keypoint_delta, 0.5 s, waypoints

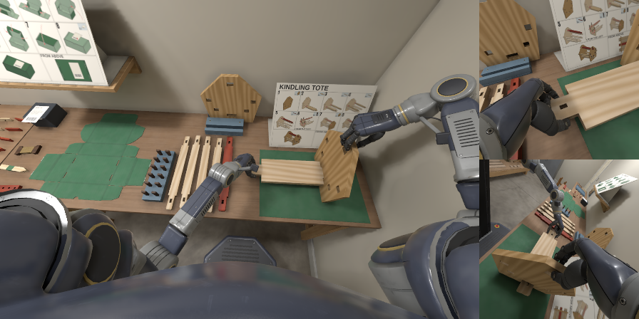R 368 475 325, -4 100 0, -99 -4 9, 12, tips 15 32 124, 25 59 125, 7 59 125, -10 42 56, -22 42 51. L 65 696 348, 49 87 -3, -8 1 -100, 28, tips 16 -17 124, 14 -75 125, 6 -45 62, -10 -43 56, -22 -42 51. Base. Head 4 60. Camera 1604, 0 87 50, 100 0 0

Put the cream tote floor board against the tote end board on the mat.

R501506501489500499512501496t504531487i496485494m498486493r500500500l501500500 L505500500500500515498501485t504466490i506531490m500500500r500500500l500500500 B500500500 E499500
